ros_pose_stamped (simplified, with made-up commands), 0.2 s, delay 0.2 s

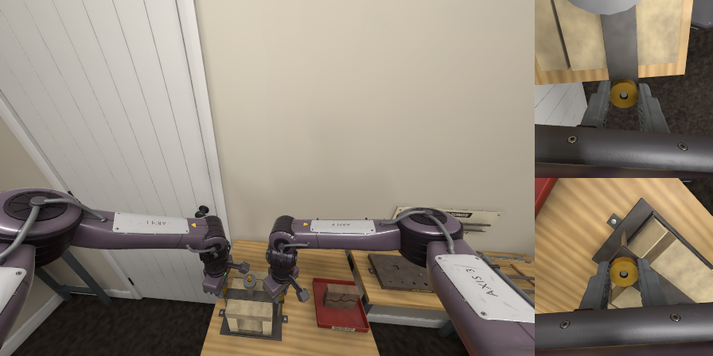R 455 -83 177, 1 0 -100, -56 83 0, 28. L 490 109 179, 0 0 -100, -94 34 0, 28. Base. Camera 148 -9 816, 86 -9 -51, -10 -99 0
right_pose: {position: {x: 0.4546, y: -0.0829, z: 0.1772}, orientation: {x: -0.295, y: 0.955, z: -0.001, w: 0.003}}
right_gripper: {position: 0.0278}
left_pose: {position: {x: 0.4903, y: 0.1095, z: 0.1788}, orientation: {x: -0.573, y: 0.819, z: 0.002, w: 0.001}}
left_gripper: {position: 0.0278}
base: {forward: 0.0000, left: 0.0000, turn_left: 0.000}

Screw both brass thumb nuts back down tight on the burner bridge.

right_pose: {position: {x: 0.4538, y: -0.0829, z: 0.1764}, orientation: {x: 0.021, y: 1.000, z: 0.001, w: 0.003}}
right_gripper: {position: 0.0428}
left_pose: {position: {x: 0.4904, y: 0.1093, z: 0.1780}, orientation: {x: -0.285, y: 0.959, z: 0.000, w: -0.001}}
left_gripper: {position: 0.0428}
base: {forward: -0.0001, left: -0.0001, turn_left: 0.000}
